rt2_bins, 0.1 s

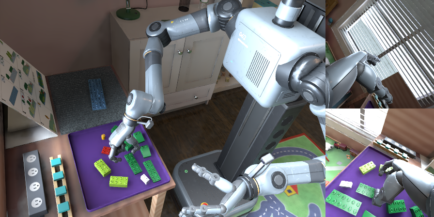R 571 19 57, -20 24 -95, 98 7 -19, 25, tips 17 18 110, 27 75 112, 6 44 74, -13 40 66. L 499 320 296, 78 -62 2, -62 -78 8, 96, tips 17 13 122, 29 -106 123, 6 -107 125, -18 -107 121. Base. Camera 732 543 849, -34 -63 -70, -92 38 10

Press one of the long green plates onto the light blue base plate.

0 121 128 129 120 129 128 186 128 129 128 128 128 128 128 127 128 128 128 128 128 128 128 128 128 128 0 128 128 128 128 128 128 128 128 128 128 128 128 128 128 128
